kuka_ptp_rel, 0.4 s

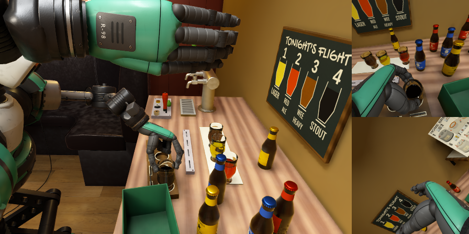R joints 50 98 23 129 72 -62 140, 497 -276 488, 79 61 -4, 61 -79 -6, 96, tips 15 -12 123, 21 106 124, 4 106 125, -13 107 122, -28 104 102. L joints 92 24 -69 116 45 -82 93, 519 -97 92, -1 -45 -89, -100 0 1, 42, tips 16 -17 124, 23 -74 126, 7 -73 125, -10 -43 56, -22 -42 51. Torso joints 98. Base. Camera 375 -580 509, 29 84 -46, 95 -32 3

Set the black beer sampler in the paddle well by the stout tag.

L: GRIP(48.4)
L: SET_thumb({thumb_x -1.0, thumb_y 9.3, thumb_z 0.2})
L: SET_index({index_x 0.8, index_y -6.5, index_z 0.1})
L: SET_middle({middle_x 0.0, middle_y -6.3, middle_z 0.3})
